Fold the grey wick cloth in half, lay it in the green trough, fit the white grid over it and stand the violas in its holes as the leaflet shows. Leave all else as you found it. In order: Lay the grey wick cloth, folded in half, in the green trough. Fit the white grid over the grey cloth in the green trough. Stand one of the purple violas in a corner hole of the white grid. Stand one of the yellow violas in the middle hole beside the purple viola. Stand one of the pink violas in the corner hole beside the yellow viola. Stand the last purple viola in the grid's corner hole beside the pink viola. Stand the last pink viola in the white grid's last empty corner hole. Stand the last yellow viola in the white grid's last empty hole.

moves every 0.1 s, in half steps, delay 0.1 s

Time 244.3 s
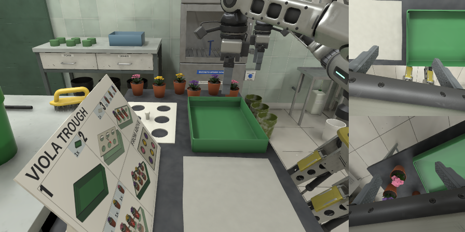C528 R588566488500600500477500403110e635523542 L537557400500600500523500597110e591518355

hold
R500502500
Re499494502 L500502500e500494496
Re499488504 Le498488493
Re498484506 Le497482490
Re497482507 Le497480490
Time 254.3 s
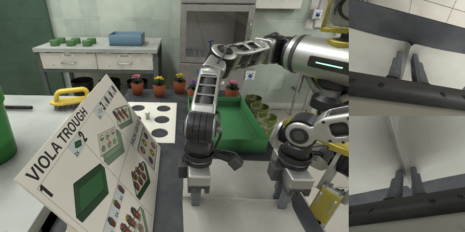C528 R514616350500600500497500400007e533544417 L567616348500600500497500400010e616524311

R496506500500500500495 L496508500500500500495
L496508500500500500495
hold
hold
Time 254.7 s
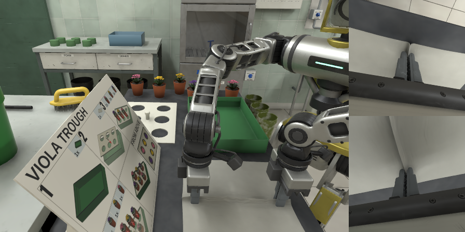C528 R513616350500600500497500400003e533544417 L566616348500600500497500400003e615524311

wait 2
R496470499 L496472499
R494434498 L496436499
R499404497 L499406497
R503394499 L501394498
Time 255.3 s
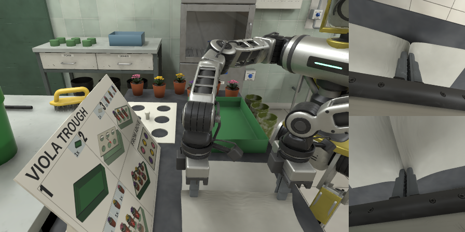C528 R513607350500600500497500400003e533540418 L566607348500600500497500400003e618521311

R501390498 L501390498
R499392497 L501392498e531452508
R501394498 L499394497e528452511
R501402503 L499402502
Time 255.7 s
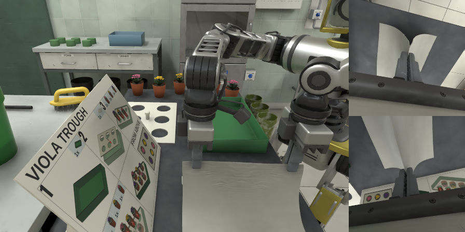C528 R513584349500600500497500400003e534529419 L566584348500600500497500400003e625511311

R501442520 L501444520
R499492540 L501492541
R499538562e456488573 L501536563
R501564574 L501564574
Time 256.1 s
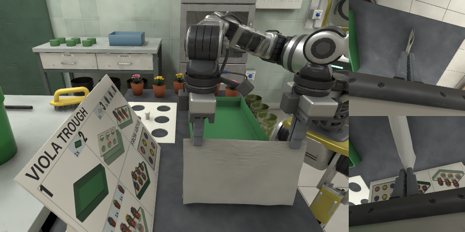C528 R513575355500600500497500400003e533522423 L566575353500600500497500400003e626505314

R504572581 L503572579
R504572583 L504570583
R504572581 L504572583
R504576577 L502576576e435516550
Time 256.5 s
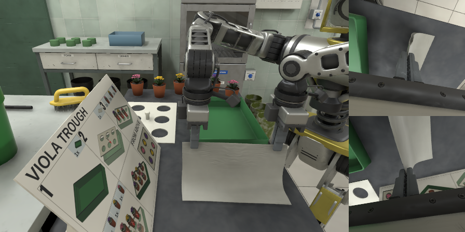C528 R513590373500600499497499400003e524523441 L567590371500600500497500400003e614507321

R502580570 L502580570e436524552
R502584565 L502582565
R502578555 L502576555
R501566541 L501564541
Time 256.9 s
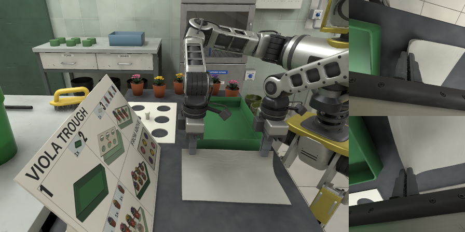C528 R514607387500600500497500400003e519529455 L567607386500600500497500400003e600513332

R502538522 L500538522
hold
R500500500 L500500500
R500500500502500501500
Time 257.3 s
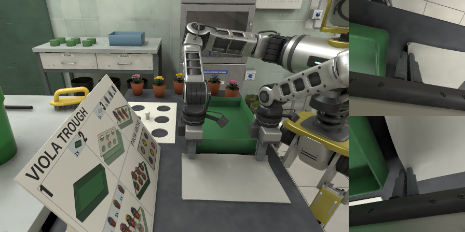C528 R514614391500600499497499400003e518533459 L567614390500600500497500400003e594517337

hold
hold
R500470506500508500500e503478510 L499470491500508500500
R501438513500516500500e506462524 L500440485500516500500
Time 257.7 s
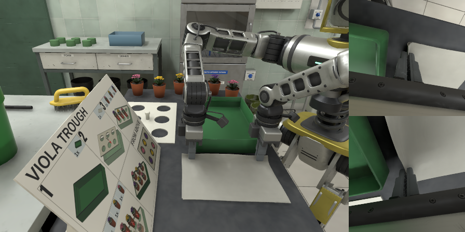C528 R514614392500600500497500400003e518533459 L567613390500600500496500400003e594517337

R502416518500522500500e508456533 L499418480500522500500
R505410521501524498500e510458534 L497410480500524500500
R505406521501524498500e512458535 L495406479500524500500
R504406523500524500500e513460531 L495406479500524500500
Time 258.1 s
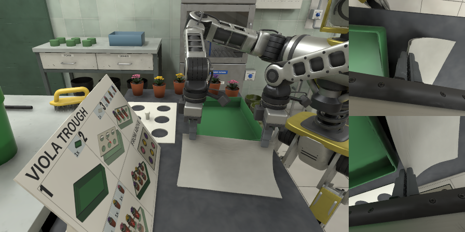C528 R515595396500600500480500402003e520524465 L567595385500600500480500402003e601510331

R506406522500524500500e516460530 L494406478500524500500
R507408520502524501500e518462526 L494408478500524500500
R507408520502524501500e517464522 L491408479501524498500
R507408520500524500500e518464520 L491408479499524497500
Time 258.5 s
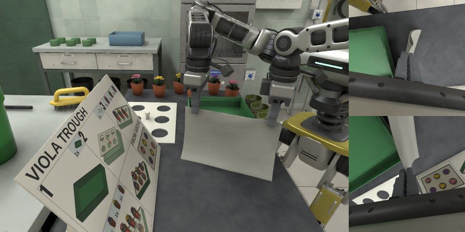C528 R516575400499600500463500407003e523516471 L565575381499600500463500407003e610504327

R508416518501522498500e518468520 L492416482498522499500
R509428516501518498500e516474513 L493430486500518500500
R505458509500510500500 L495458491500510500500
hold
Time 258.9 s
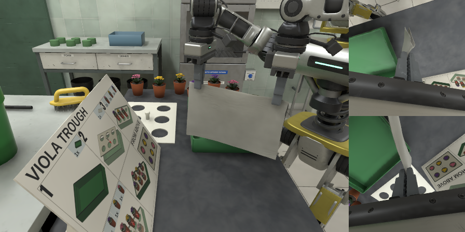C528 R518558404500600500450500413003e527509475 L564558377500600501450500413003e614500326

L498500499
hold
R500500500
hold
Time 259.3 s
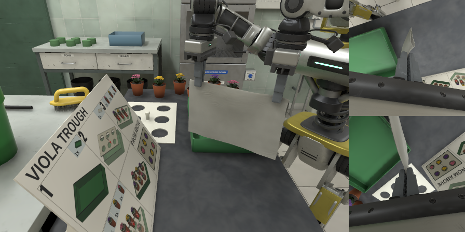C528 R518558404500600500450500414003e528508476 L564558377500600500449500414003e615500326

hold
hold
B500500498
B498500490
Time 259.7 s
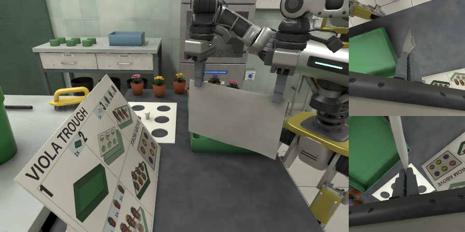C528 R518558404500600500450500414003e528508476 L564558377500600500450500414003e615500326

B496500476
R499500502500502500500 B494500460
B493500447
R499500502 L499500502500502500500 B491501438
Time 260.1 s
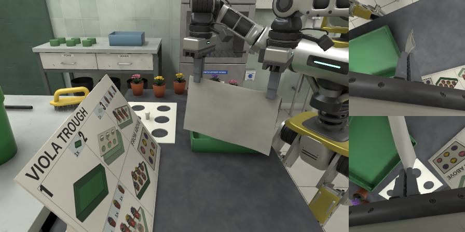C528 R518558415500600500442500419003e532508483 L561558384500600500442500418003e609500328

R501500503 L499500502 B490501431
B489501428
B490500429
B491500434
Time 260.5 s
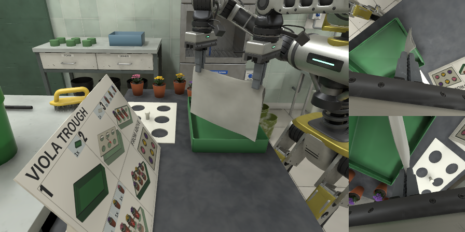C528 R523558442500600500426500432003e550508505 L558558402500600500426500433003e594500337

L500500500 B492501441
B493501452
B495500465
B497500481
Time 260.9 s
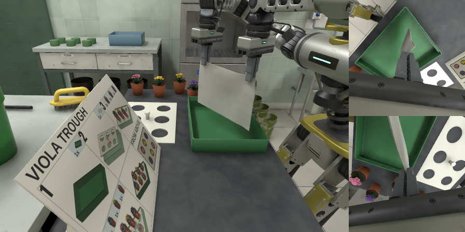C528 R530558461500600500416500445003e569508520 L559558417500600500416500446003e582500348

R499500497 L499500497
R498500495
hold
R499500502
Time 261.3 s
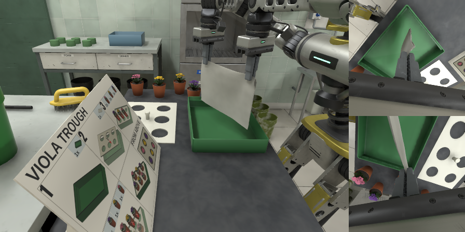C528 R531558463500600500415500447003e572508522 L559558418500600500415500447003e581500349

hold
hold
L500500500500498500500
hold
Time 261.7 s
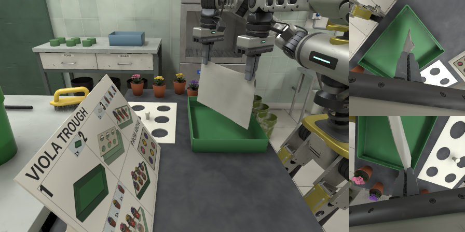C528 R531558463500600500415500447003e572508522 L559558418500600500415500447003e581500349

L500500500500500500500
hold
hold
hold
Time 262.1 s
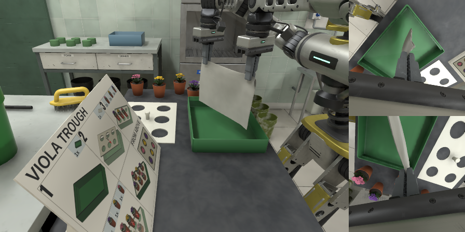C528 R531558463500600500415500447003e572508522 L559558418500600500415500447003e581500349

hold
hold
hold
hold
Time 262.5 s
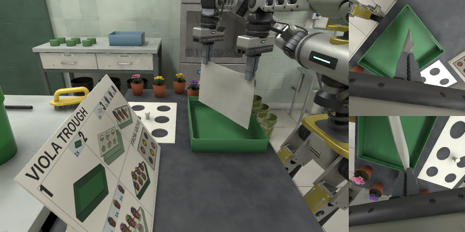C528 R531558463500600500415500447003e572508522 L559558418500600500415500447003e581500349

hold
hold
hold
hold
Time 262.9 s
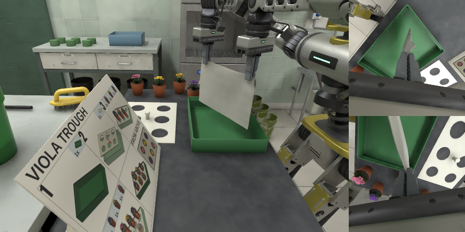C528 R531558463500600500415500447003e572508522 L559558418500600500415500447003e581500349

hold
hold
hold
hold
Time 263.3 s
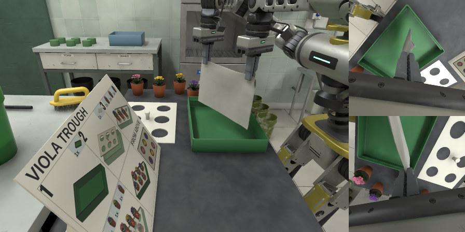C528 R531558463500600500415500447003e572508522 L559558418500600500415500447003e581500349

hold
hold
R534500507500512500500 L512500496500512500500
R567500516500526500500 L526500493500526500500
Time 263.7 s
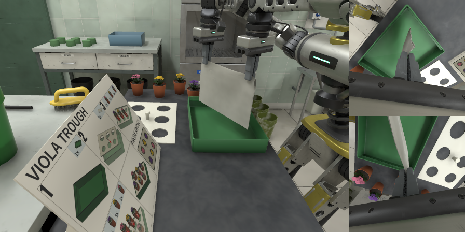C528 R531558463500600500415500448003e572508522 L559558418500600500415500448003e581500349

R591498519500534500500 L535498494500534500500
R598498519501536498500e549498545 L536498495500536500500
R598500518501538498500e550498541 L534500496500536500500
R600502514501538498500e547502538 L531502497500538500500
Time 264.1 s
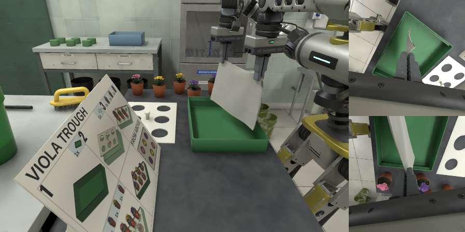C528 R551558468499600500404499471003e581508531 L566558417500600500405500470003e581501347

R593510511501536498500e539504531 L524508499500538500500
R576520509499534497500e531508525 L513520499499534497500
R545550505499526497500e512516518 L499550502499524497500
R514578503500516500500e494524510 L486580503500514500500
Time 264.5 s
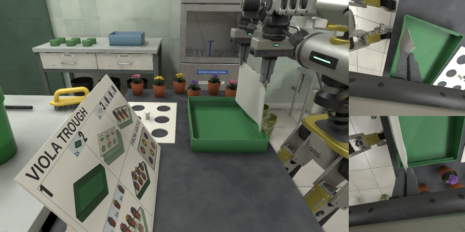C528 R568561470500600500400500496003e590509538 L570561417500600500400500496003e580503345

R476584501500508500500e477524497 L462584502
R446572500 L442572501500502500500
R428562502500500500500 L426562501
R422558501 L423558499
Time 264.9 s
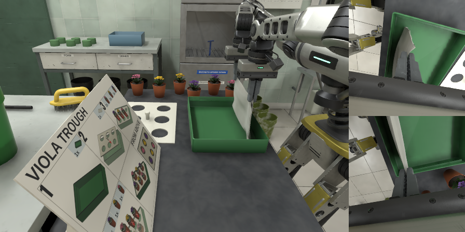C528 R562578470500600500400500501003e586514539 L561577417501600500400501500003e575511347

R420558501 L425558500
R424560502e463514474 L425562500
R428564502 L428566502
R431568501 L433568501
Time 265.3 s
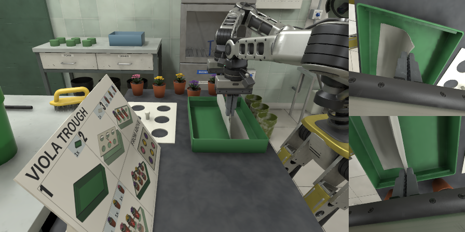C528 R546591470501600500400501501003e577518534 L545591417501600500400501500003e569521350

R435572500e459542477 L437572501e483542526
R439574502e464548482 L440574500
R448570501 L450572502
R460562499 L461562500
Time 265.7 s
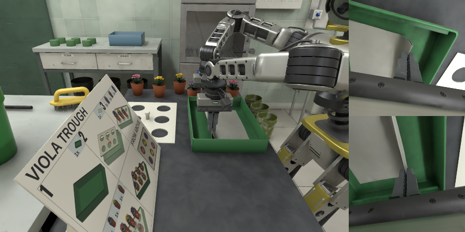C528 R532607471501600500400501501003e569526529 L532606417501600500400501500003e565531356

R478536500 L479536498
R493512502 L493512502
hold
hold
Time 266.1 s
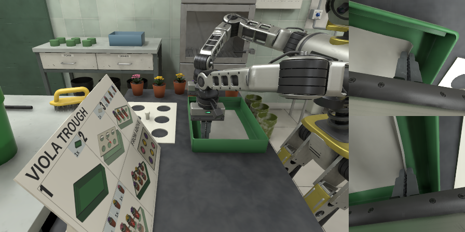C528 R528613471500600500400500501003e566530526 L528613417500600500400500500003e564537359

hold
R501500498500500500522 L501500498500500500522
hold
hold
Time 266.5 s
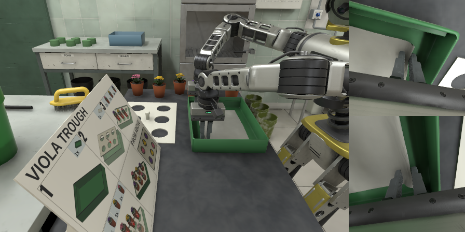C528 R528613470500600500400500501025e566530526 L528613417500600500400500500024e564536359

R500500500
R500494500 L500494500
R500466500 L500466500
R498434499 L500432500
R490412498 L500408489
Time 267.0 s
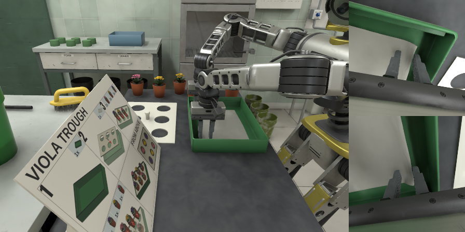C528 R528610470500600500400500501025e566529526 L528610417500600500400500500025e564535358

R480412496500502500504e507464494 L503404471
R464432492496514500500e500474489 L507424440
R453458488492526503504e494486487 L509452413
R439480485489532506500e486500481 L509474396
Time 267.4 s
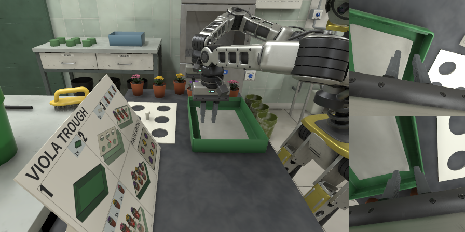C528 R524593470499600498400499505029e568522526 L528592411500600500400500500025e568525351

R428492482487534506504e480504475 L511484390
R421498482487534506500 L511488390
R420500483487534506504 L511490390
R420500483486536507500 L511490390
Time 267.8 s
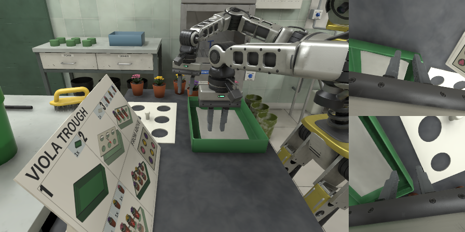C528 R509590466494599490405498530037e564523521 L531587388500600500400500500025e577523333

R419500483486536507505 L511488390e556500436
R419500481486534507500 L511488390e558500441
R420500483486534507504 L511490390e558506446
R429502485487536506500 L511490390e556510451
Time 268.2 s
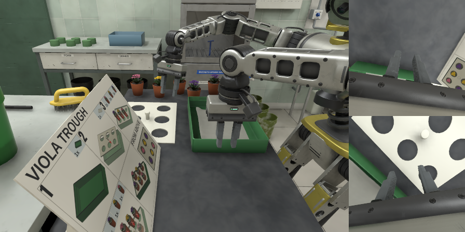C528 R492590462486598483416498554046e558527512 L533585364500600500400500500025e589524318

R439508486489534506500 L511488392e553510459
R451518489490532509500 L510488399
R460528493492528510500 L509490411
R477522497495516507500 L505494448
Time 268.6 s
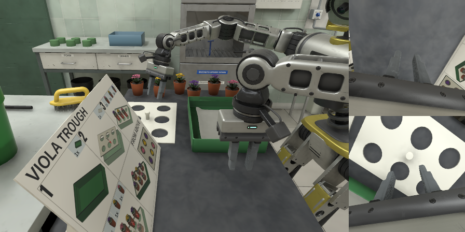C528 R478592459477595479432500573050e554531505 L536582341500600500400500500025e600526309

R491508501499506502500 L500498483
R499500502 L500500500
R500500500500500500500
R501502498
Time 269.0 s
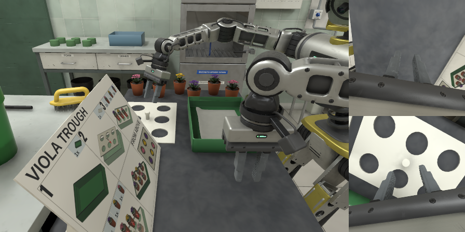C528 R476595459473594479438500578050e554532503 L536581334500600500400500500025e603527307

R494522493
R487544490
R484560485
R483564484
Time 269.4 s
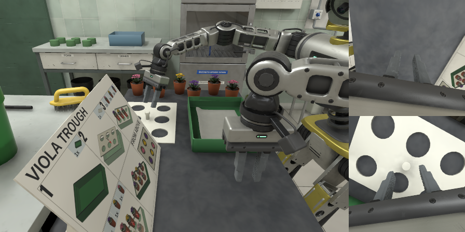C528 R474601457473594479438500578050e552535501 L536582334500600500400500500025e603527307

R483560484
R485552488
R492530493
R496510499
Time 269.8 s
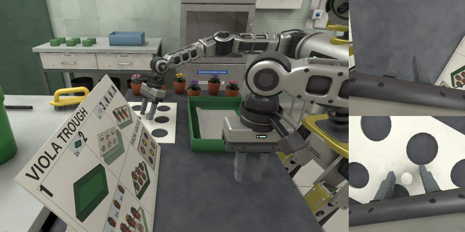C528 R471613454474594479438500578050e550544493 L536582334500600500400500500025e603527307

L500500500
R500500500500500500460
R500500500500500500460
R500500500500500500460
